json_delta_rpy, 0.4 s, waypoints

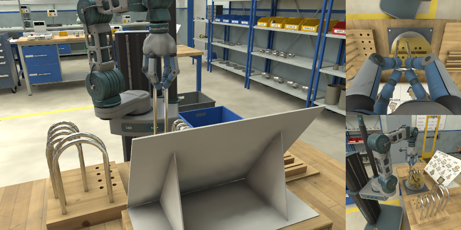R 360 141 320, 0 0 -100, 40 92 0, 15, tips 0 -17 156, 17 0 156, 0 17 157, -18 0 156. Base. Camera 1240 204 561, -93 -3 -37, -2 100 -2

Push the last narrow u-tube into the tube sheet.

{"arm": {"position": {"x": 17.7, "y": 51.1, "z": -1.0}, "rotation": {"roll": 0.0, "pitch": 0.0, "yaw": 0.2}, "grip": 0.00, "thumb": {"thumb_x": 0.0, "thumb_y": 18.1, "thumb_z": -9.9}, "index": {"index_x": -26.3, "index_y": 0.0, "index_z": -16.7}, "middle": {"middle_x": 0.0, "middle_y": -28.3, "middle_z": -18.3}, "ring": {"ring_x": 25.8, "ring_y": 0.0, "ring_z": -15.8}}}
